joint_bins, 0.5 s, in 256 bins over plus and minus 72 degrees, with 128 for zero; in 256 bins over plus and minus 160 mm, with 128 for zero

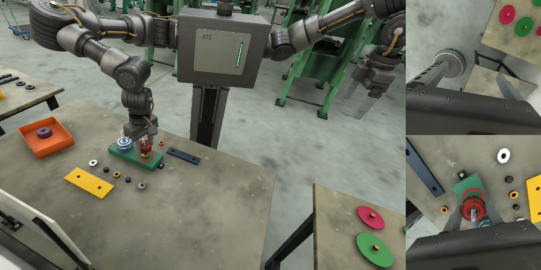R joints 106 39 -119 126 -67 -1 -60, 427 -270 82, 0 0 -100, 80 -60 -1, 50. L joints 152 45 -138 112 -77 37 -142, 442 389 338, 0 0 -100, 96 -28 0, 110. Torso joints 706. Base. Camera 956 -103 612, -76 7 -65, 0 100 10

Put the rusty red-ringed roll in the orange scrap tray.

143 135 131 124 120 146 118 93 127 127 128 127 128 128 128 255 129 128 128 128
